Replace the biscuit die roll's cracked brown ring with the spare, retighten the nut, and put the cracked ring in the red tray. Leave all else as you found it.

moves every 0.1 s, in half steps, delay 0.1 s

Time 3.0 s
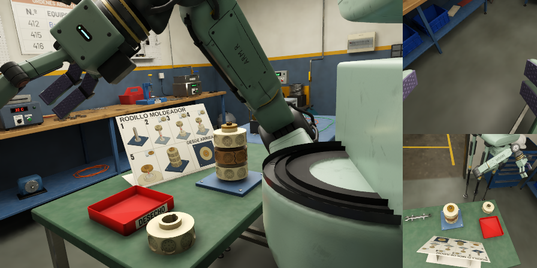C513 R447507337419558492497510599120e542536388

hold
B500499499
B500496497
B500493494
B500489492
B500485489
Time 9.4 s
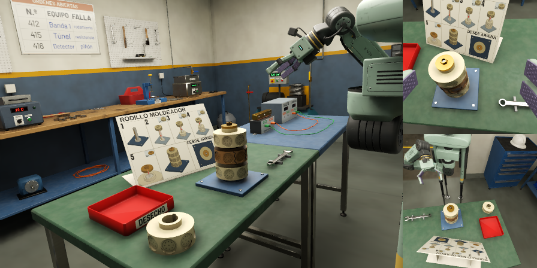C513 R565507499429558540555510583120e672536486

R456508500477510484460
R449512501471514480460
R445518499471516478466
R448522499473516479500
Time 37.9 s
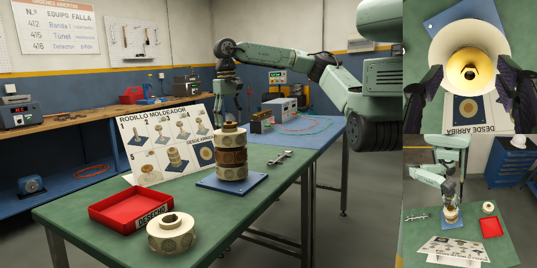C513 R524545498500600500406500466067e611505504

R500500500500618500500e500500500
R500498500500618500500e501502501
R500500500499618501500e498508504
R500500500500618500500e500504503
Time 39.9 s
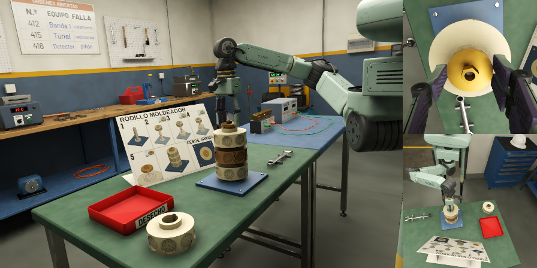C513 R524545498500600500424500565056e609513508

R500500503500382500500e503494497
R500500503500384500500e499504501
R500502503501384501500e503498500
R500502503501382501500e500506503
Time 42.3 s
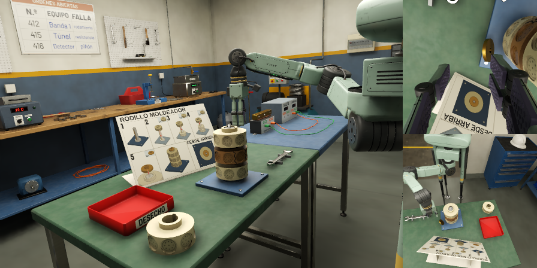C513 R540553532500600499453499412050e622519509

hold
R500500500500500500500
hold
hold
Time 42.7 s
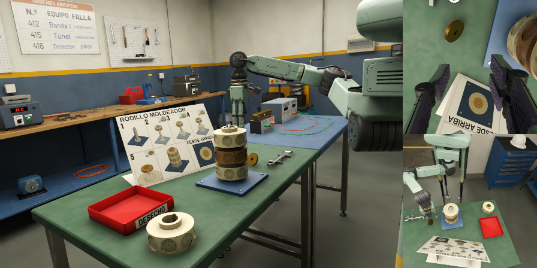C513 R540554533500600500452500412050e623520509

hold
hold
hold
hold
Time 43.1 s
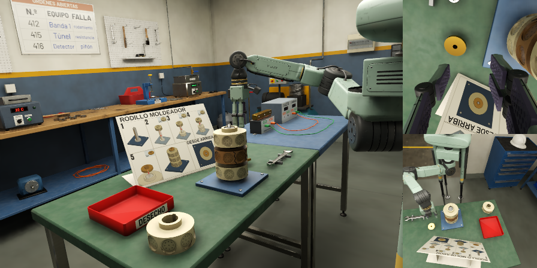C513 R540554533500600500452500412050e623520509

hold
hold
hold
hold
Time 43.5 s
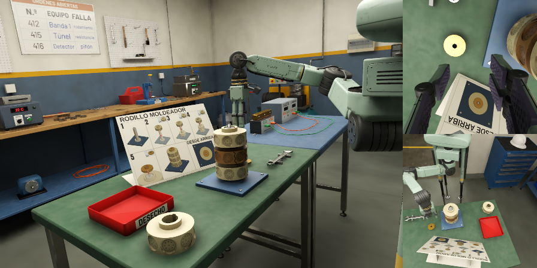C513 R540554533500600500452500412050e623520509

R501512501504508502526
R503528506508516503500
R504542510510522505500
R505552514512526508500
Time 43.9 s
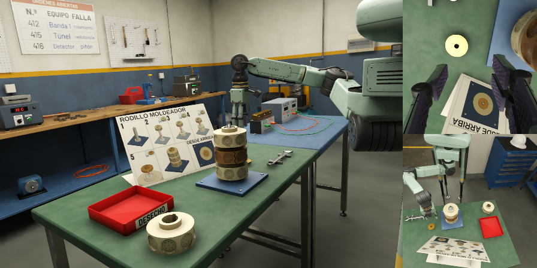C513 R540558534498600504446502416059e624521509

R505556514514530509500
R507556513512532510500
R507556513512530510500
R508556514514530512500
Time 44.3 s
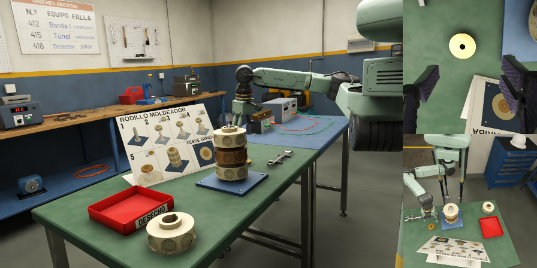C513 R541569537494599513429505430076e630525509

R507556513514530512500
R505556514512530513500
R505554514511528515500
R507552513511526515500
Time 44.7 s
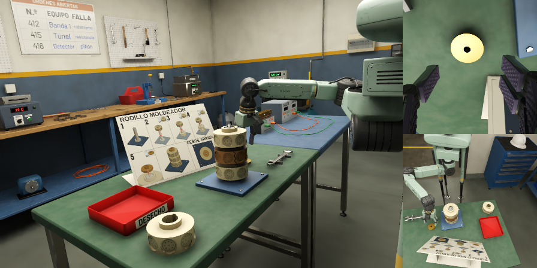C513 R542581540490596524415504447076e636531508

R505540509508520512500
R503530506505516509500
R501514504
R501506501501502501500
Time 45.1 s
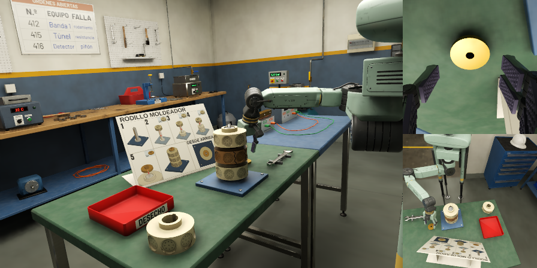C513 R543588541486594531408500460076e640536507

hold
hold
R500522500
R500544500500500500492
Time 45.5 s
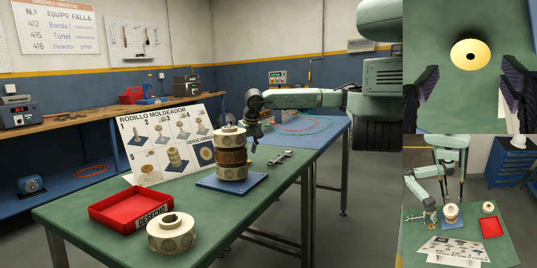C513 R543589542486594531408500460076e641536507

R500550500
R499536501
R497518500
R500506500
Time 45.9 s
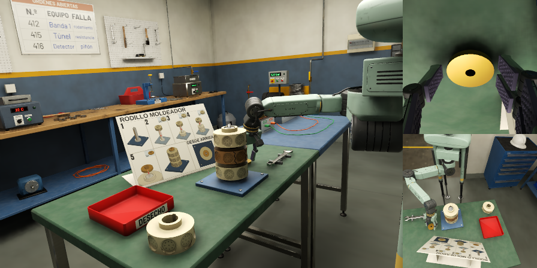C513 R543597542486594531408500460068e641540507

hold
R500500500500500500482
hold
R500500500
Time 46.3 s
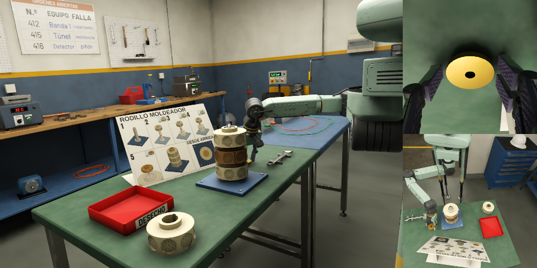C513 R543598541486594531408500460066e641540507

hold
hold
hold
hold
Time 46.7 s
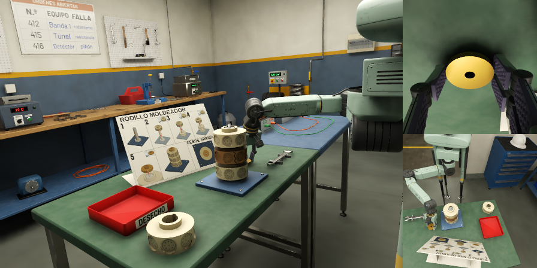C513 R543598542486594531408500460057e641540507

R500500500500500500490
hold
hold
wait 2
R501488501494506497500
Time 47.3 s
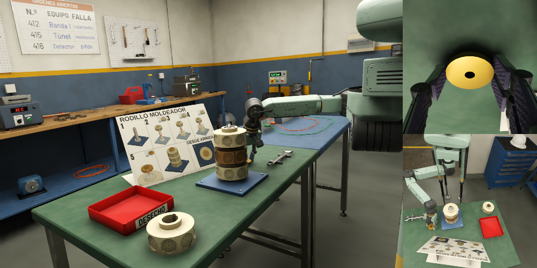C513 R543598542486594531408500460056e641540507

R501478504490510495500
R501474507483516494500
R504480507479520492500
R504480510473524492500
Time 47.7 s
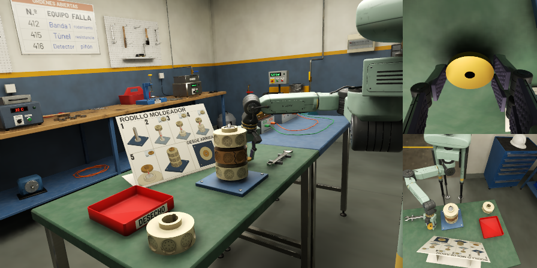C513 R543595542491596526406500466056e638538508

R505480512472524493500
R505480514472524493500
R508482514470526495500
R508486514472526496500
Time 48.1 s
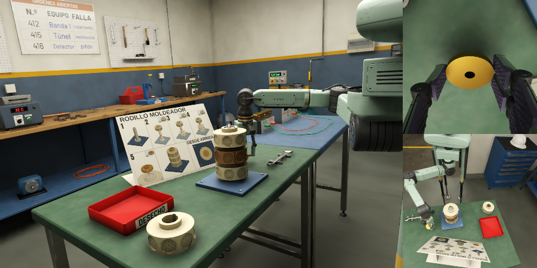C513 R544591545498600507402500482056e630537510

R509488516470526497500
R509492516472524499500
R509494516470524500500
R511496515470526500500
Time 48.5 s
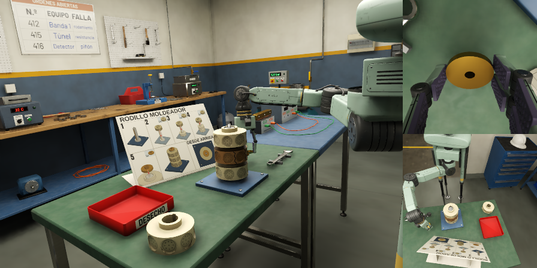C513 R546588548500599486400500500056e624537512

R509498516472526502500e480500502
R511500517472526505500e483500502
R511498517473524506500
R511502515471524507500
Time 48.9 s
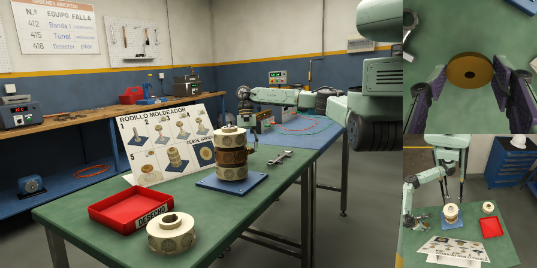C513 R548588551494594466402500519056e620538513

R511504515471524507500
R511504515473526509500
R511504515474526510500
R514504515473526512500
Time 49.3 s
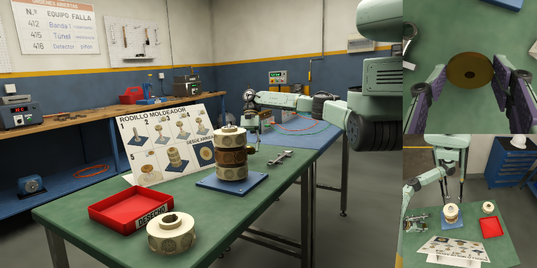C513 R550589554481584450407500536056e617543513

R514504515474524513500
R511504515475524515500
R512506513475524515500
R512506513477524516500
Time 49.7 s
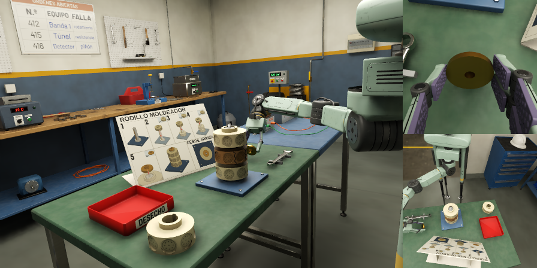C513 R553590557464571440415500552056e616549513

R512506513475526517500
R511506512477526519500
R511508512478526520500
R509510510479524522500
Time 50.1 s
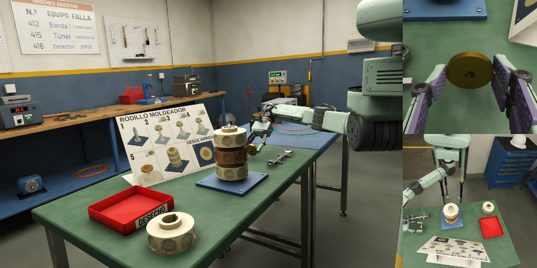C513 R555591560445555438425500566056e618555512

R508512506481524520500
R506512503485520516500
R504510502490514512500
R501506501493508510500
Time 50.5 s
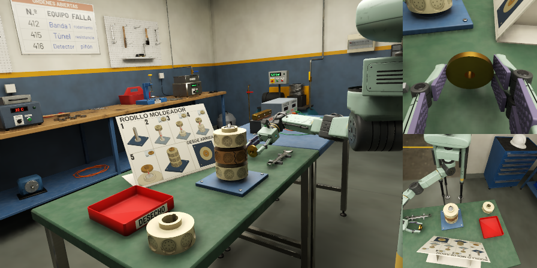C513 R557594561428539442437500578056e625564510

R503506500495506507500
R500506500497504506500
R500508500
R499508499499502501500
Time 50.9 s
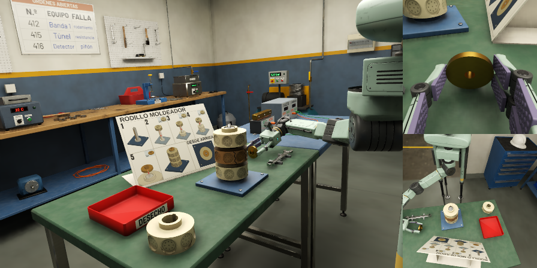C513 R557595562423532444441500581056e627568508

hold
hold
R500500500500500500513
hold
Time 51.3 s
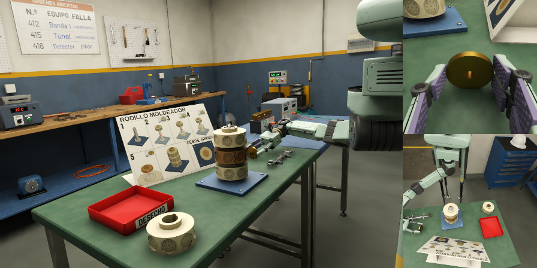C513 R557596561423531445442500581056e627569508

hold
hold
R500500500501500499507
R500500500506500492500
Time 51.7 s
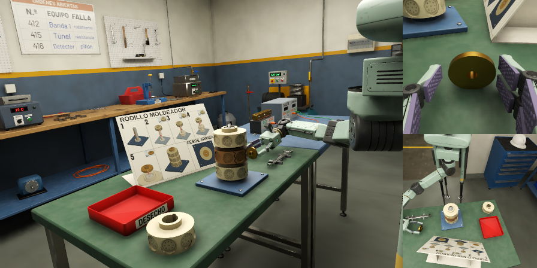C513 R557596561423531445442500581070e628569508

R500498500512500483500
R500496500515500478500
R500496500515500478500
R500496500519500474500
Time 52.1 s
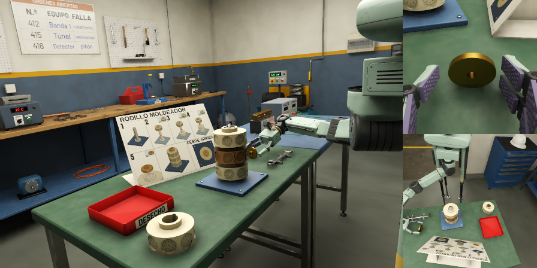C513 R557596561426542447442500581076e631566508

R499498499521500470500
R499496499522500468500
R499496499522500468500
R499496499522500468500e515448502
